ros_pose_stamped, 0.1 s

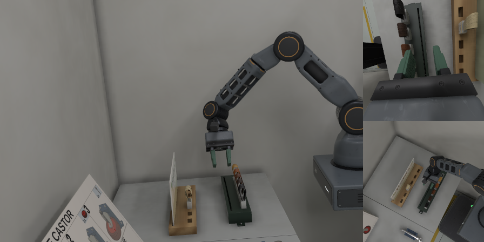R 508 38 149, -6 58 -81, 99 12 1, 39. Camera 451 1373 602, 13 -97 -22, -99 -11 -10
pose: {position: {x: 0.5076, y: 0.0377, z: 0.1486}, orientation: {x: -0.628, y: -0.715, z: -0.208, w: 0.226}}
gripper: {position: 0.0390}

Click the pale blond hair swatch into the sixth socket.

pose: {position: {x: 0.5131, y: 0.0458, z: 0.1473}, orientation: {x: -0.687, y: -0.657, z: -0.232, w: 0.208}}
